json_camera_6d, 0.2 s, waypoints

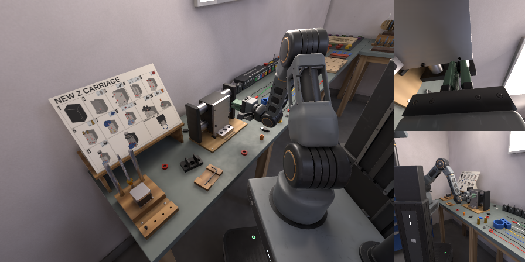R 191 -133 917, -70 -39 60, -8 -79 -61, 9. Base. Camera 637, -8 -79 -61
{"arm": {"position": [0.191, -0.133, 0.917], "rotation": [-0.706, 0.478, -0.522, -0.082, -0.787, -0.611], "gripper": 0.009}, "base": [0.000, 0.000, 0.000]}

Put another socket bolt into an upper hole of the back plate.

{"arm": {"position": [0.187, -0.134, 0.917], "rotation": [-0.703, 0.477, -0.527, -0.081, -0.790, -0.607], "gripper": 0.000}, "base": [0.000, 0.000, 0.000]}
